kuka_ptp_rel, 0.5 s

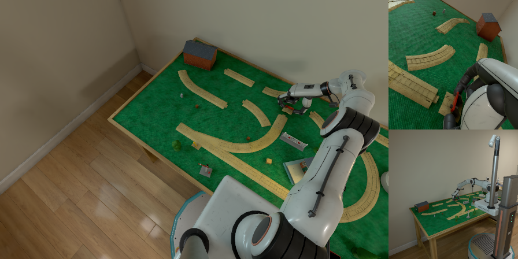R joints 4 80 36 -115 -94 103, 739 86 759, -15 0 -99, -2 100 0, 28, tips 24 32 155, 24 99 157, 9 64 89, -14 60 80, -31 59 72. Torso joints 551. Base. Head 35 63. Camera -5 193 1597, 37 26 -89, 58 -82 0

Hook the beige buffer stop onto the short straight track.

PTP_REL {A1 -2.05, A2 -6.29, A3 11.49, A4 -7.35, A5 10.30, A6 -2.95}
GRIP(12.6)
